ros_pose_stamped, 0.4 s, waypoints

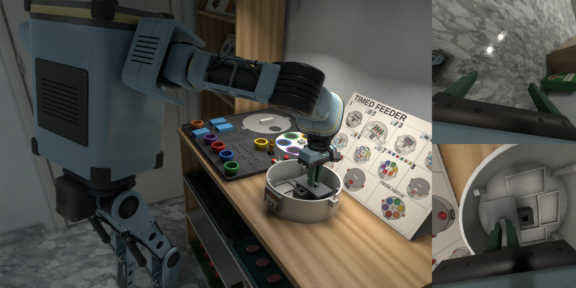R 290 -575 854, -2 -2 -100, -91 42 1, 11. L -17 321 458, -62 17 -76, -26 87 41, 110. Base. Camera -585 -829 1454, 71 52 -47, 58 -81 -1
right_pose: {position: {x: 0.2898, y: -0.5753, z: 0.8541}, orientation: {x: 0.539, y: -0.842, z: 0.002, w: 0.011}}
right_gripper: {position: 0.0108}
left_pose: {position: {x: -0.0166, y: 0.3206, z: 0.4582}, orientation: {x: 0.196, y: -0.918, z: -0.158, w: 0.306}}
left_gripper: {position: 0.1100}
base: {forward: 0.0000, left: 0.0000, turn_left: 0.000}

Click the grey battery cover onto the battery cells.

right_pose: {position: {x: 0.2899, y: -0.5753, z: 0.8489}, orientation: {x: 0.540, y: -0.842, z: 0.003, w: 0.011}}
right_gripper: {position: 0.0062}
left_pose: {position: {x: -0.0168, y: 0.3209, z: 0.4579}, orientation: {x: 0.194, y: -0.920, z: -0.153, w: 0.304}}
base: {forward: -0.0001, left: 0.0000, turn_left: 0.000}
